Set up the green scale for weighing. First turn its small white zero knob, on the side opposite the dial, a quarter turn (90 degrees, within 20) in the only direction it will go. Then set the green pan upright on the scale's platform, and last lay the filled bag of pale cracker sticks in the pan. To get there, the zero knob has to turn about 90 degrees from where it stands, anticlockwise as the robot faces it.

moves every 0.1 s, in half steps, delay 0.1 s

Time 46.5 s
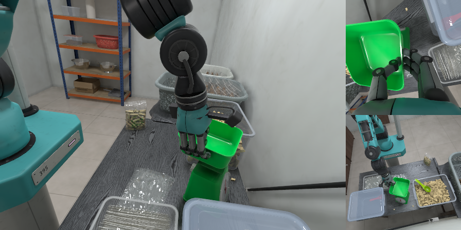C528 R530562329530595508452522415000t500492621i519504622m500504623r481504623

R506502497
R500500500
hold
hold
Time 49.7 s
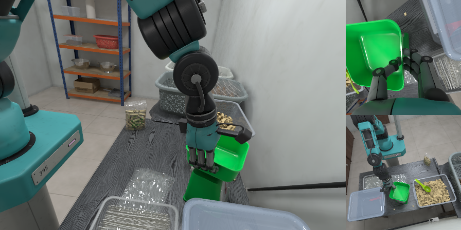C528 R534569328530595505453520414000t500491621i519504622m500504623r481504623

Rr500501500
Ri500501500
Rt500500499i500501500m500501500r500501500
Rt500498500i500503500m500503500r500502500
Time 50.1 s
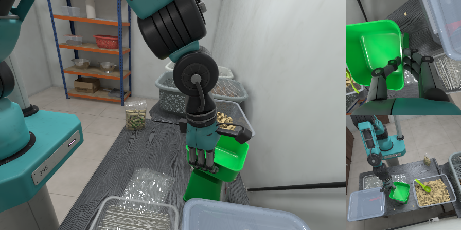C528 R534569328530595505453520414002t500489621i519506623m500506623r481506623

Rt500494500i500507500m500508500r500508500
Rt500493500i500507500m500508500
Rt500495500i500506500
Rt500498500
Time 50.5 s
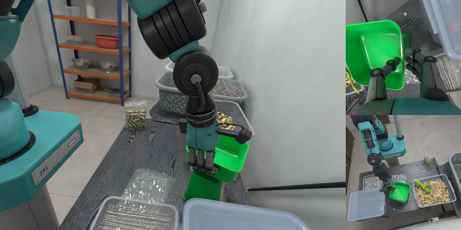C528 R534569328530595505453520414013t500485621i519512623m500513623r481512623

hold
Rr500501500
hold
hold
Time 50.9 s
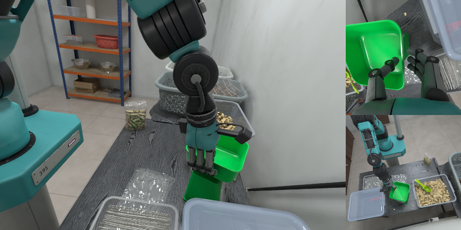C528 R534569328530595505453520414016t500483621i519514623m500515623r481514623

hold
R496476500t500499500i500502500m500502500r500502500
R490448501t500498500i500503500m500503500r500503500
R480428507498498499500t500495500i500505500m500505500r500505500
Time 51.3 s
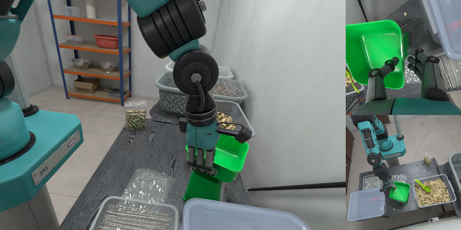C528 R533564328530595505453520414018t500483621i519516623m500516623r481516623

R471422520498494499500t500498500i500502500m500502500r500502500
R453442547496488498500t500495500i500505500m500504500r500505500
R443468571496482495500t500498500i500502500m500502500r500502500
R438488584494478494500t500495500i500505500m500505500r500505500
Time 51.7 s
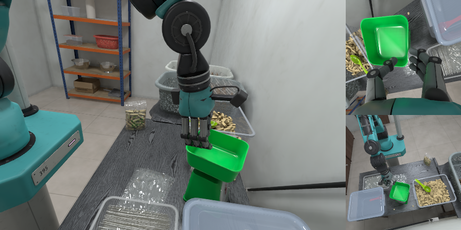C528 R523551338532595506461519410026t500479621i519520623m500520623r481520623

R437496586494478494500t500498500i500502500m500502500r500502500
R438498589494478494500t500495500i500505500m500505500r500505500
R438498589494478494500t500498500i500502500m500502500r500502500
R438500589496476495500t500495500i500505500m500505500r500505500
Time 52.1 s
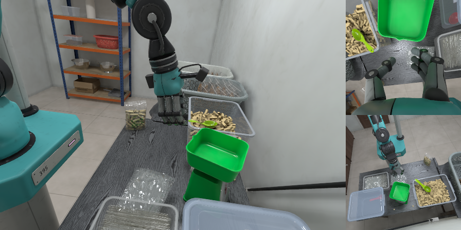C528 R511551355535593506475516404033t500476621i519523623m500523623r481524623

R437500586497476494500t500498500i500502500m500502500r500502500
R437498586495478493500t500495500i500505500m500505500r500504500
R438498589494478494500t500498500i500502500m500502500r500501500
R438498589496478495500t500495500i500504500m500504500r500504500
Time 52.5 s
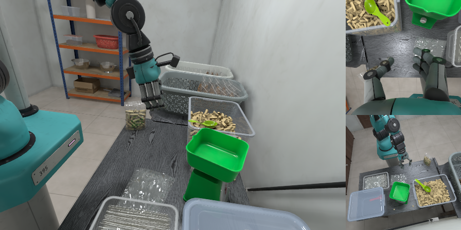C528 R496550377539592509495512401041t500472621i519528623m500528623r481527623

R438500587496478495500t500498500i500501500m500501500r500502500
R438506587494476494500t500495500i500504500m500504500r500505500
R440514588495476493500t500498500i500502500m500502500r500502500
R446530587497478494500t500495500i500505500m500505500r500504500
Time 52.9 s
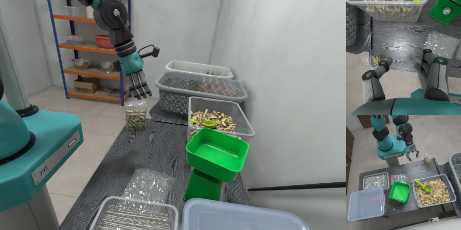C528 R484551394541591512511508401047t500469621i519530623m500530623r481530623

R452544583496480495500t500498500i500502500m500502500r500501500
R455554582496480495500t500495500i500504500m500504500r500504500
R457556579496478495500t500498500i500501500m500501500r500502500
R461552572496480495500t500495500i500504500m500504500r500505500
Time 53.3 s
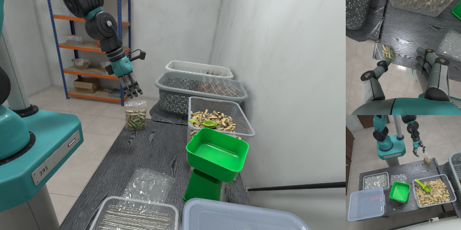C528 R473561412542589515527504404053t500465621i519533623m500533623r481533623

R465546563496484495500t500499500i500501500m500501500r500502500
R473534549497488496500t500496500i500505500m500505500r500504500
R481524535499490497500r500503500
R490514518
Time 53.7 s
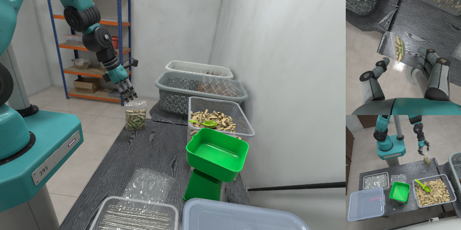C528 R466570424543588518538500407059t500462621i519537623m500537623r481537623

hold
R500500500
hold
R502502501t500501500i500498500m500499500r500499500
R505518503m500498500
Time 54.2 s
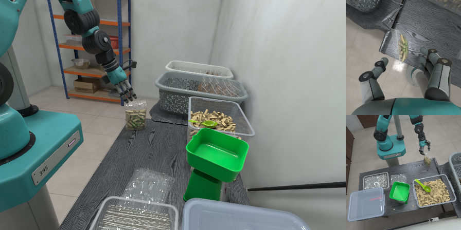C528 R465572426543588518539500408063t500461621i519538623m500538623r481538623

R510536508500502500500t500502500m500499500r500498500
R515546510t500503500i500496500m500496500r500496500
R518548510t500504500i500498500m500498500r500498500
R517544507t500501500m500499500
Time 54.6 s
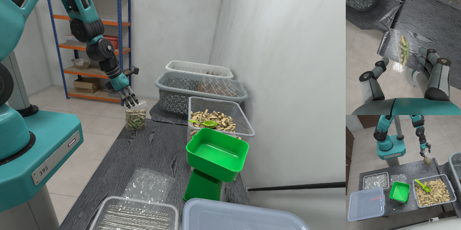C528 R468580428543588518538500407058t500463621i519535623m500536623r481535623

R517540507t500504500i500496500m500497500r500496500
R515534506t500505500i500495500m500495500r500495500
R511526504i500495500r500495500
R505514503t500505500i500495500m500495500r500495500
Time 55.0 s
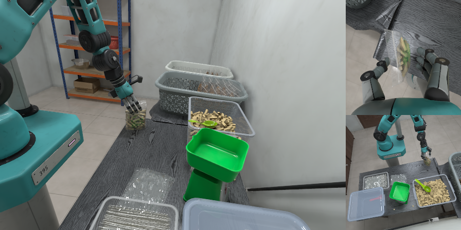C528 R471588429543588518538500408050t500467621i519531623m500532623r481531623

Rt500505500i500495500m500495500r500495500
Rt500503500i500499500m500498500r500499500
Rt500507499i500497500m500496499r500497500
Rt500502500m500497500
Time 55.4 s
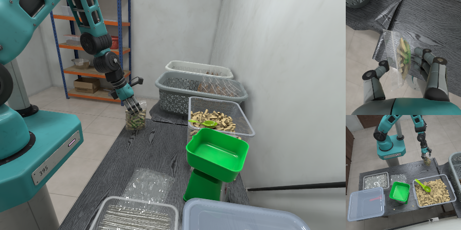C528 R471588429543588518538500408042t500471621i519528623m500528623r481528623

Rt500504500i500495500m500495500r500495500
Rt500504500i500495500m500495500r500495500
Ri500495500m500495500r500495500
Rt500504500i500495500m500495500r500495500
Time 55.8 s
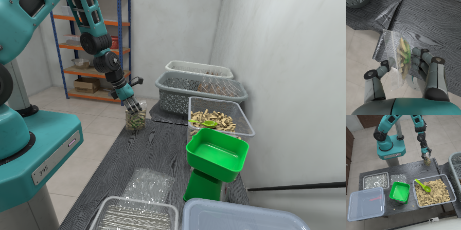C528 R471588429543588518538500408031t500476621i519522623m500522623r481522623

Rt500504500i500496500m500495500r500495500
Rt500504500i500496500m500495500r500495500
Rt500504500i500496500m500495500r500495500
Rt500504500i500496500m500495500r500495500
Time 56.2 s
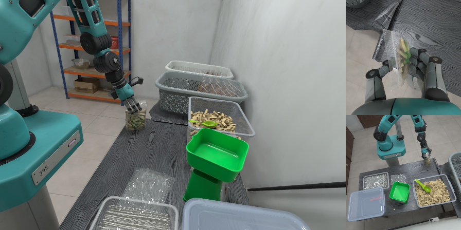C528 R471588429543588518538500408022t500480621i519517623m500517623r481517623

Rt500504500i500496500m500495500r500495500
Rt500504500i500496500m500495500r500495500
Rt500504500i500496500m500495500r500495500
Rt500504500i500496500m500495500r500494500
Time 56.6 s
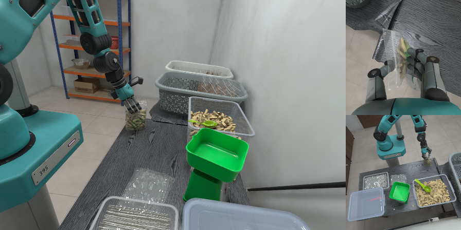C528 R471588429543588518538500408014t500483621i519514623m500512623r481513624

Rt500504500i500496500m500494499r500494499
Rt500505500i500496500m500494499r500494499
Rt500505500i500495500m500494499r500494499
Rt500505500i500495500m500495500r500494500
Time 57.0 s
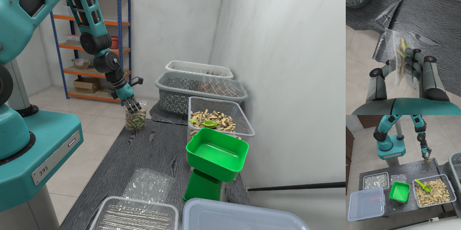C528 R471588429543588518538500408006t500486622i519509623m500507623r481507623

Rt500506500i500495500m500495500
Rt500506500i500495500m500494500r500494500
Rt500507499i500494500m500494499r500493499
Rt500508499i500494500m500494499
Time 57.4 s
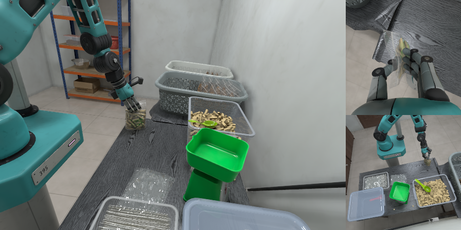C528 R471588429543588518538500408001t500488623i519504624m500504624r481503624

Rt500505498i500498499m500497498r500497498
Rt500510495i500496497m500493497r500494497
Rt500516493i500494497m500490496r500492497
Rt500519491i500492496m500488495r500491496
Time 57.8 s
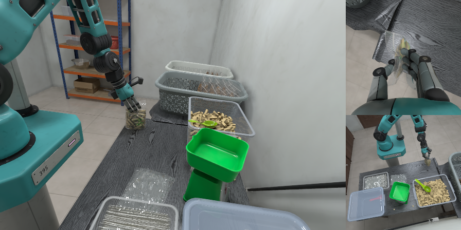C528 R471588429543588518538500408001t500489623i519501622m500505625r481500623

hold
Rt500516492i500495498
hold
hold
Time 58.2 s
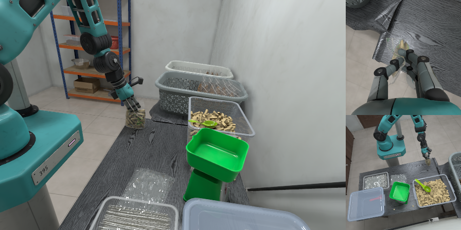C528 R471588429543588518538500408000t500493622i519497621m500507626r481497622

Ri500498499
hold
hold
hold
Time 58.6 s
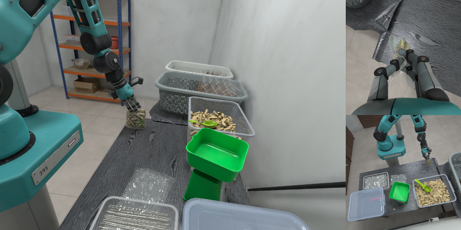C528 R471588429543588518538500407000t500493622i519498621m500508626r481497622

R504476493500504500500
R509448484500508500500
R514426478500512500500
R516414475500514500500
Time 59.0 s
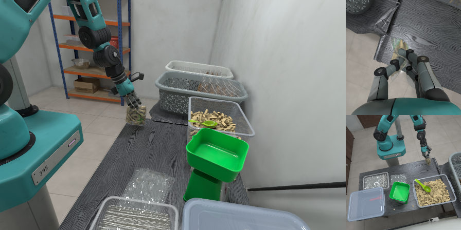C528 R474576426544588515532500405000t500494622i519498621m500508626r481496621

R517404473503514499500
R520402468503514499500
R529410459500518500500
R541420450500520500500
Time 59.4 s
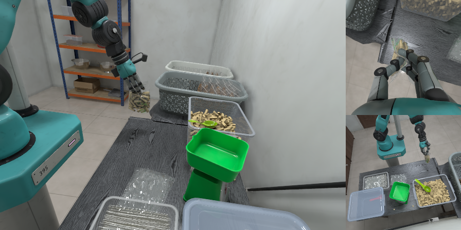C528 R478558419546588511522501402000t500494621i519498621m500508626r481496621

R552436439502522501500
R561450431503524499500
R565456428501524498500
R565458428500524500500
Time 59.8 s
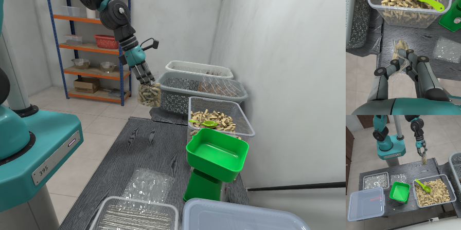C528 R491546404548588505505503400000t500494621i519498621m500508626r481496621

R565458426502524501500
R567458427503524499500
R567462427501524498500
R566468425500522500500
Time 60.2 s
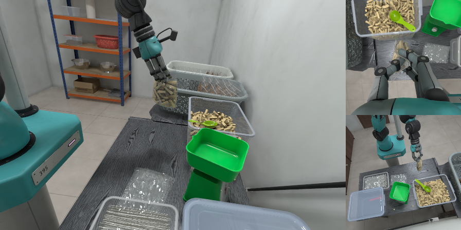C528 R506537388548588497486504401000t500495621i519498621m500508626r481496621

R567480423500522500500
R568492421501522498500
R567500420503520499500
R568504418503518499500
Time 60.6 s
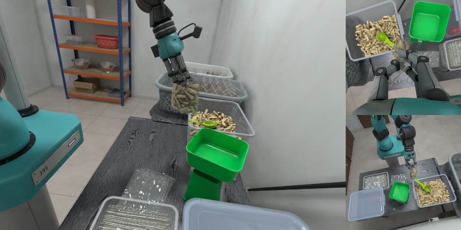C528 R521534371546588491471506405000t500494621i519497621m500508626r481496621

R568504418501520498500
R567504420500520500500
R560504428500518500500
R553504436501514498500
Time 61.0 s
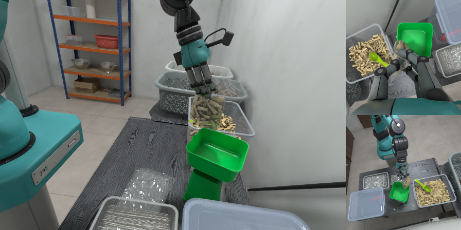C528 R536535352544588484456506410000t500495621i519497621m500509626r481495621

R542504452501512498500
R530502466500508500500
R515500481500504500500
R504500493
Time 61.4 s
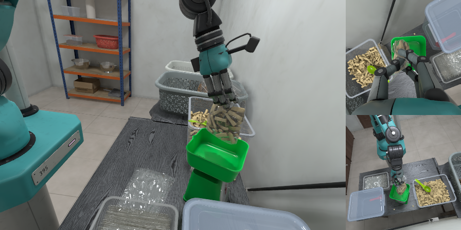C528 R542536345544588483452507413000t500495621i519497621m500509626r481495621

hold
hold
hold
hold
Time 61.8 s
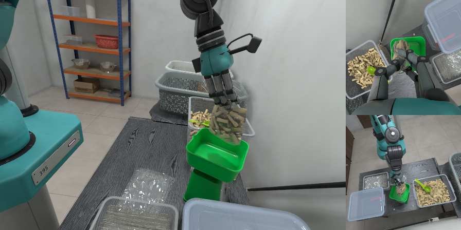C528 R542536345544588483452507413000t500495621i519497621m500509626r481495621

hold
hold
R504524502504500497500
R507550504507500495500
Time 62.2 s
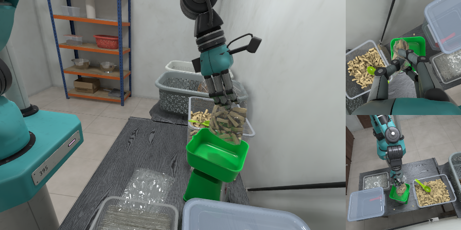C528 R543540346545588484452509413000t500495621i519497621m500509626r481495621

R507560508506500497500
R504558509506500497500
R501556503507500495500
R494548490507500495500
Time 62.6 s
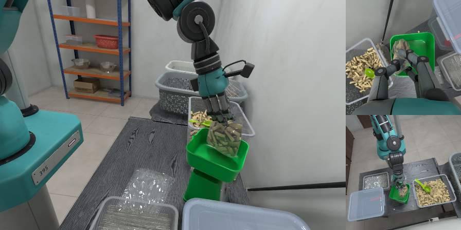C528 R543552347547587489452515414000t500495621i519497621m500509626r481495621

R487532474510500494500
R479518463514500492500
R478516461514500492500
R479520463513500493500
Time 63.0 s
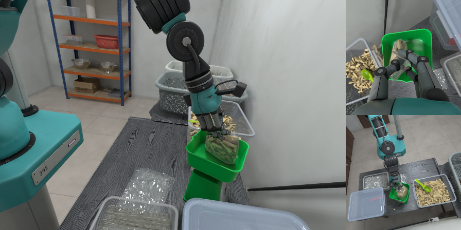C528 R539557339552585497453525416000t500495621i519497621m500508626r481495621

R481522469510500494500
R485520473509500496500
R493514484
hold
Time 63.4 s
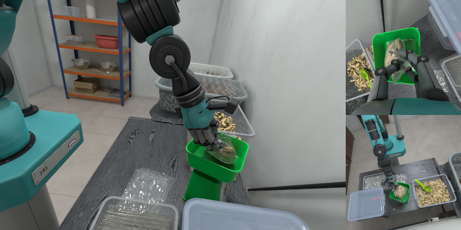C528 R537560335555584501454531417000t500495621i519497621m500508626r481494620

hold
hold
hold
hold
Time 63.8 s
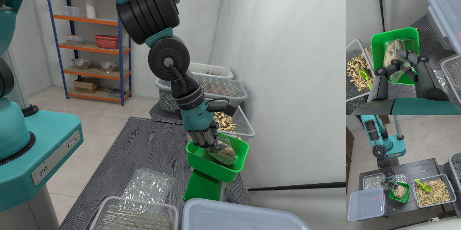C528 R536560335554584501454531417000t500495621i519497621m500508626r481494620

hold
Rt500508496i500501500m500488495r500502501
Rt500498498i500510501m500498496r500512502
Rt500488500i500516501m500508497r500518502
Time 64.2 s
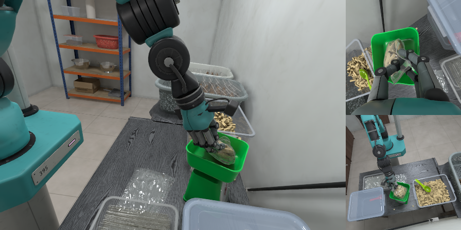C528 R537560335554584501454531417000t500494620i519502622m500509625r481500621

Rt500486501i500517501m500510497r500521502
Rt500485502i500515501m500510498
Rt500488502i500508501m500506500
Rt500490501i500503501m500502501
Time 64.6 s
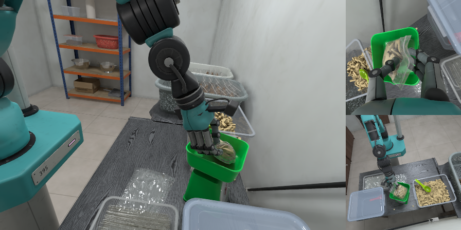C528 R537560335554584501454531417023t500480622i519518623m500518623r481517623

Rt500492500i500501500r500502500
R488488498t500492500i500503500m500503500r500504500
R471474495i500502500m500502500r500502500
R456456497495498502500t500494500i500505500m500505500r500505500
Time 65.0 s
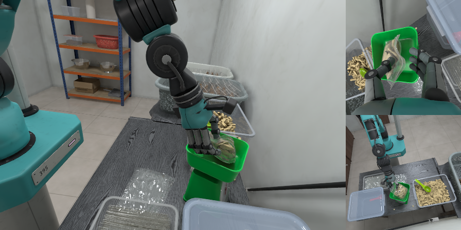C528 R533557334554584501454531417032t500473622i519520623m500520623r481520623

R446442498487494502500t500501500i500503500m500503500
R441432500479492505500t500499500i500506500m500506500r500506500
R442428502474490506500t500502500i500503500m500503500r500503500
R446432502473488508500t500498500i500505500m500505500r500505500
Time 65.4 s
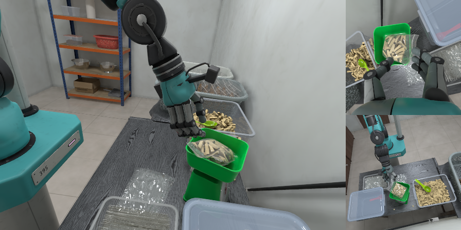C528 R520541334552585491459515410038t500472622i519525623m500525623r481525623

R453440502476490507500t500501500i500501500m500501500r500501500
R464452503479492505500t500497500i500504500m500504500r500504500
R473466503484494505500t500494500i500507500m500507500r500507500
R484480500t500493500i500507500m500507500r500507500
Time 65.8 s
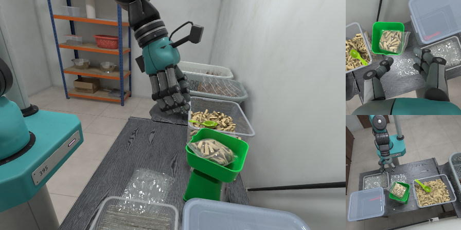C528 R513533334550585482464502407044t500470622i519529623m500529623r481529623

R496492500497500501500t500494500
Ri500503500r500503500
hold
R500500500
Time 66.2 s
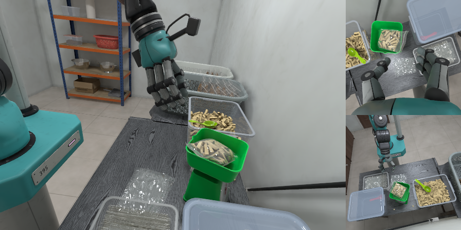C528 R512531334550585481464500407054t500465622i519534623m500533623r481534623

hold
hold
hold
hold
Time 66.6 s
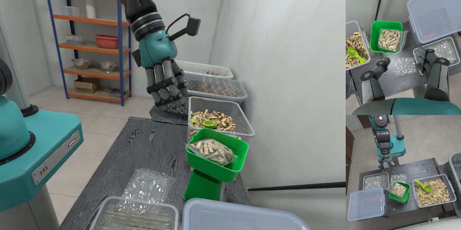C528 R512531334550585481464500407054t500465622i519534623m500533623r481534623

hold
hold
hold
hold
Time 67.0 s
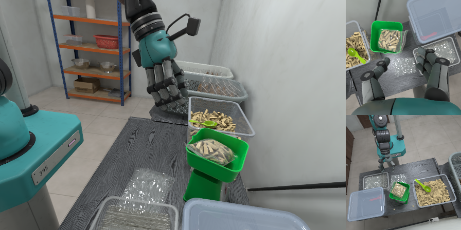C528 R512531334550585481464500407054t500465622i519534623m500533623r481534623

hold
hold
hold
hold
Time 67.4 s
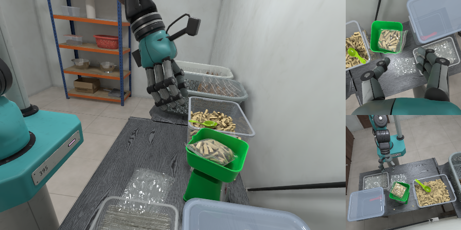C528 R512531334550585481464500407054t500465622i519534623m500533623r481534623

hold
hold
hold
hold
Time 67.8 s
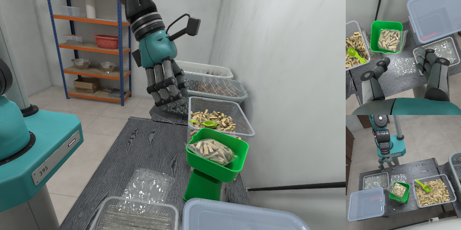C528 R512531334550585481464500407054t500465622i519534623m500533623r481534623

done
